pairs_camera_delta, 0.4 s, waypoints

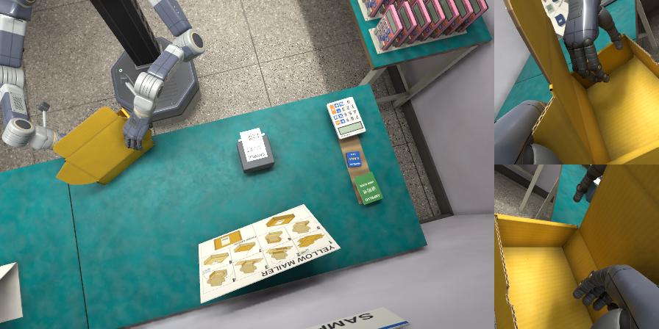R -563 -59 1106, 2 20 98, 100 9 -4, 70, tips 15 4 125, 21 89 125, 4 89 126, -13 90 122, -28 91 108. L -375 -107 1076, 0 24 97, 66 -73 18, 67, tips 16 -4 125, 21 -86 126, 4 -87 125, -13 -82 122, -27 -84 109. Base. Camera 1937, 0 -19 -98

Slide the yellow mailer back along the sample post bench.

R: position x=+17 y=+19 z=+62 rotation rx=-0.2 ry=-3.7 rz=-8.4 grip=+1 thumb thumb_x=+0 thumb_y=+0 thumb_z=+0 index index_x=+0 index_y=+0 index_z=+0 middle middle_x=+0 middle_y=+0 middle_z=+0 ring ring_x=+0 ring_y=+0 ring_z=+0 little little_x=+0 little_y=+0 little_z=+0 | L: position x=+1 y=+2 z=+6 rotation rx=+0.1 ry=+0.0 rz=-0.1 grip=-10 thumb thumb_x=-1 thumb_y=-7 thumb_z=+0 index index_x=+0 index_y=+3 index_z=+0 middle middle_x=+0 middle_y=+2 middle_z=+0 ring ring_x=+0 ring_y=+0 ring_z=+0 little little_x=+0 little_y=+0 little_z=+0 | base forward=+0 left=+0 turn_left=+0.0
